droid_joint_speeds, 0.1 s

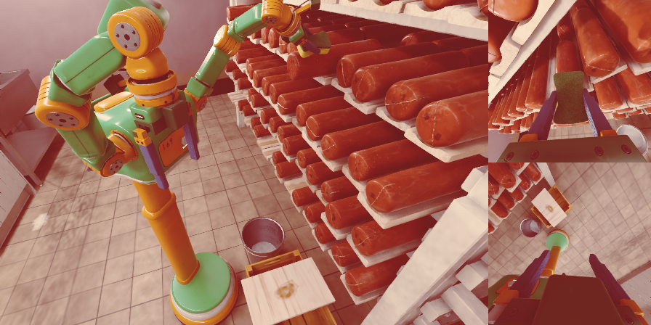R joints 157 18 -138 55 -31 115 -158, 337 -182 1332, 0 0 -100, 0 -100 0, 80. L joints -26 148 48 64 74 -103 -153, 408 418 1411, 28 81 -52, 56 -58 -60, 47. Torso joints 910. Camera 626 -418 1617, -41 66 -63, 88 48 -7

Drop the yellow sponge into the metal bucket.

[0.01, 0.00, 0.00, -0.02, 0.00, 0.02, -0.01, 0.00, -0.67, 0.00, 0.43, 0.34, -0.80, -0.41, -0.34, 0.44, -0.003]
